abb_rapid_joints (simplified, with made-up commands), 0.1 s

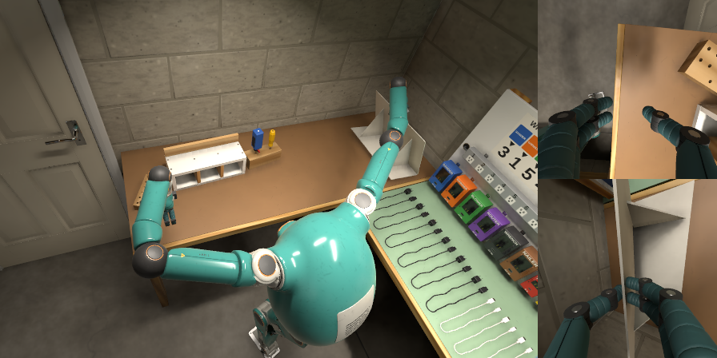R joints 118 95 -91 27 69 -92 -122, 351 -842 283, -13 -48 -87, 22 84 -50, 0, tips 0 -9 144, 12 4 145, -12 4 145. L joints 132 92 -107 102 -69 86 20, 467 363 173, 0 0 -100, 97 -23 0, 40, tips 0 29 145, 12 -28 147, -12 -28 147. Torso joints 434. Base. Camera -217 540 1234, 46 -45 -77, -58 -81 12
T_ROB_R: MoveAbsJ [118.3,94.7,-90.7,27.2,68.6,-92.2,-122.3], v10, fine, tool0;
T_ROB_R: g_MoveTo 0.0;
T_ROB_R: Set_thumb [0.0,-9.4,144.2];
T_ROB_R: Set_index [11.5,4.2,145.5];
T_ROB_R: Set_middle [-11.5,4.4,145.1];
T_ROB_L: MoveAbsJ [132.2,91.6,-106.8,102.4,-69.2,85.8,19.9], v10, fine, tool0;
T_ROB_L: g_MoveTo 40.0;
T_ROB_L: Set_thumb [0.0,29.2,145.3];
T_ROB_L: Set_index [11.5,-28.0,146.9];
T_ROB_L: Set_middle [-11.5,-27.9,146.9];
Set_torso [433.7];
Set_base [0.0,0.0,0.0];

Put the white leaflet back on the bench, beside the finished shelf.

T_ROB_R: MoveAbsJ [121.3,94.7,-90.4,28.9,65.7,-94.4,-121.6], v150, fine, tool0;
T_ROB_R: g_MoveTo 0.3;
T_ROB_R: Set_thumb [0.0,21.6,123.4];
T_ROB_R: Set_index [11.5,-19.9,130.5];
T_ROB_R: Set_middle [-11.5,-18.7,131.1];
T_ROB_L: MoveAbsJ [132.2,91.7,-106.8,102.5,-69.2,85.8,19.9], v10, fine, tool0;
T_ROB_L: g_MoveTo 39.8;
T_ROB_L: Set_thumb [0.0,29.3,145.3];
T_ROB_L: Set_index [11.5,-27.7,146.8];
T_ROB_L: Set_middle [-11.5,-27.6,146.8];
Set_base [-0.1,0.0,0.0];
